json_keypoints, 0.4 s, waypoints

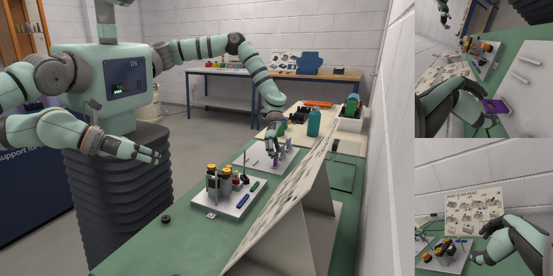R 389 -234 212, 14 81 -57, 98 -17 0, 35, tips 13 15 104, 20 63 105, 6 63 105. L 551 243 66, 34 0 -94, 2 100 0, 42, tips 12 -12 105, 18 -66 105, 4 -67 105. Base. Camera 803 -643 469, -49 80 -36, 85 52 -2
{"right": {"points": [372.3, -330.7, 280.3, 362.0, -229.0, 211.7, 416.5, -238.7, 211.5], "thumb": [12.6, 15.0, 104.5], "index": [19.7, 63.0, 105.2], "middle": [5.5, 63.1, 105.1]}, "left": {"points": [510.7, 243.7, 179.4, 552.0, 274.2, 66.5, 551.0, 212.2, 66.5], "thumb": [12.5, -11.9, 104.6], "index": [17.7, -66.2, 105.4], "middle": [3.6, -66.9, 105.3]}, "base": [0.0, 0.0, 0.000]}

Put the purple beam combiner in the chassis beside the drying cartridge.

{"right": {"points": [372.4, -331.4, 279.8, 362.2, -229.4, 211.4, 416.9, -239.1, 211.3], "thumb": [12.8, 14.8, 104.5], "index": [19.7, 63.6, 105.3], "middle": [5.5, 63.0, 105.1]}, "left": {"points": [510.3, 244.5, 179.2, 552.3, 270.1, 66.5, 550.7, 216.5, 66.5], "thumb": [12.5, -16.9, 104.6], "index": [17.7, -61.2, 105.4], "middle": [3.6, -61.9, 105.3]}, "base": [-0.7, 0.9, 0.000]}
